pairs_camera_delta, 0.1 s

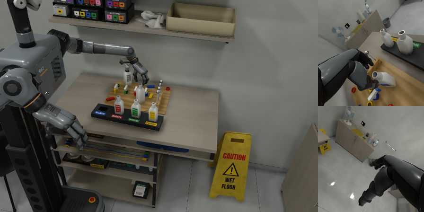R -292 98 868, -4 79 61, 99 13 -11, 96, tips 17 -13 122, 29 106 123, 6 107 125, -18 107 121. L -130 -171 1919, -3 79 62, -86 -34 38, 47, tips 17 -15 123, 26 -78 125, 6 -78 124, -13 -40 66. Base. Camera 2051, 4 -79 -61

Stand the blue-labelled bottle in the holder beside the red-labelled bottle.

R: position x=+0 y=+0 z=+0 | L: position x=-3 y=+8 z=+6 rotation rx=+0.0 ry=-0.1 rz=+0.0 grip=-9 thumb thumb_x=+0 thumb_y=-4 thumb_z=+0 index index_x=+0 index_y=+4 index_z=+0 middle middle_x=+0 middle_y=+5 middle_z=+0 ring ring_x=+0 ring_y=+0 ring_z=+0 | base forward=+0 left=+0 turn_left=+0.0
